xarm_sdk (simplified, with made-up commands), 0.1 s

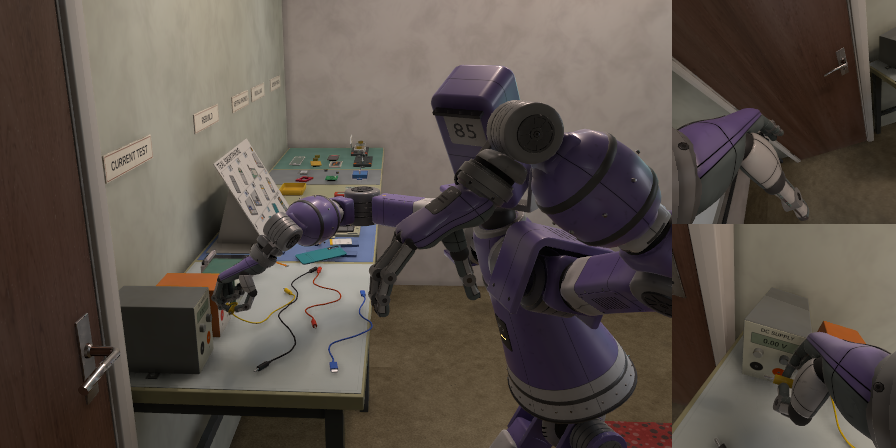R 597 -239 1037, 13 27 -95, 91 -41 1, 2, tips 18 34 106, 19 57 108, 6 45 63, -10 43 56. L 367 455 1353, 0 0 -100, -100 0 0, 96, tips 15 12 123, 21 -106 124, 4 -106 125, -13 -107 122. Base. Camera 599 1145 1667, -17 -94 -29, -98 18 -2
right.set_servo_cartesian([596.5, -238.8, 1037.2, 179.5, -17.4, 66.1])
right.set_gripper_position(19)
right.move_thumb(17.9, 33.9, 106.2)
right.move_index(18.5, 56.9, 108.1)
right.move_middle(6.5, 45.1, 63.3)
right.move_ring(-9.8, 42.6, 56.3)
left.set_servo_cartesian([367.4, 455.4, 1353.4, 179.9, -0.1, -90.0])
left.set_gripper_position(850)
left.move_thumb(15.0, 12.0, 123.1)
left.move_index(21.1, -105.7, 124.2)
left.move_middle(4.0, -106.2, 125.3)
left.move_ring(-12.6, -106.9, 121.5)
base.move(0.0, 0.0, 0.0)

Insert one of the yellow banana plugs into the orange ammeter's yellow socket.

right.set_servo_cartesian([591.9, -255.4, 1053.2, 180.2, -17.0, 56.4])
right.set_gripper_position(0)
right.move_thumb(17.6, 36.0, 105.1)
right.move_index(18.8, 53.0, 106.1)
right.move_middle(6.5, 44.1, 64.3)
right.move_ring(-9.8, 42.6, 57.3)
left.set_servo_cartesian([367.4, 455.4, 1353.3, 180.0, -0.1, -90.0])
base.move(0.0, -0.1, 0.0)
